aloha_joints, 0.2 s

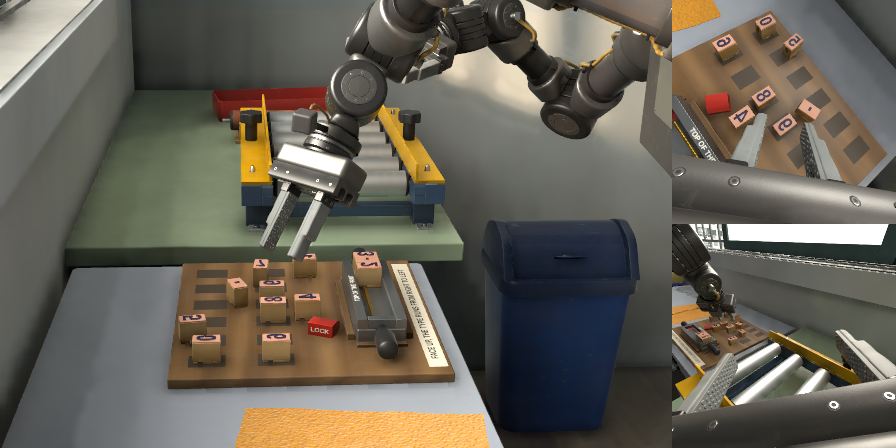R joints 15 52 15 127 -55 4 -120, 515 -302 219, 67 73 -13, 73 -62 30, 110. L joints 114 -10 -138 85 -70 5 48, 623 146 72, 38 46 -80, 77 -64 0, 39. Torso joints 586. Base. Camera 515 1311 512, 4 -94 -33, -100 -5 2
[1.995, -0.173, -2.405, 1.484, -1.220, 0.090, 0.844, 0.35, 0.257, 0.907, 0.262, 2.211, -0.961, 0.064, -2.100, 1.00, 0.586, 0.000, 0.000, 0.000]

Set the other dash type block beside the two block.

[1.951, -0.038, -2.336, 1.514, -1.152, -0.150, 0.525, 0.35, 0.259, 0.907, 0.261, 2.211, -0.961, 0.063, -2.098, 1.00, 0.585, 0.000, 0.000, 0.000]
